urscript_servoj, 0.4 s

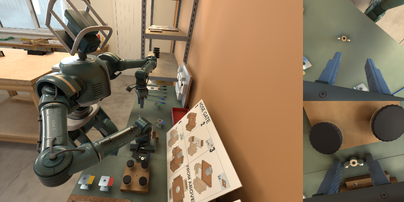R joints 73 51 -84 109 78 -86 -43, 430 -210 13, 1 2 -100, -98 -19 -1, 44. L joints 91 41 -88 132 92 -91 125, 312 117 101, 0 0 -100, -56 83 0, 44. Torso joints 343. Base. Camera 543 -616 606, -18 83 -53, 97 25 6
servoj([1.2828, 0.8900, -1.4612, 1.9031, 1.3668, -1.5011, -0.7504]) # right
rq_move(154) # right
servoj([1.5826, 0.7143, -1.5411, 2.3020, 1.6028, -1.5922, 2.1884]) # left
rq_move(154) # left
set_torso([0.343])
set_base([0.000, 0.000, 0.0000])

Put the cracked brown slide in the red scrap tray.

servoj([1.4203, 0.8913, -1.4150, 1.9454, 1.4994, -1.6194, -0.7130]) # right
rq_move(147) # right
servoj([1.5836, 0.7141, -1.5404, 2.3017, 1.6042, -1.5928, 2.1884]) # left
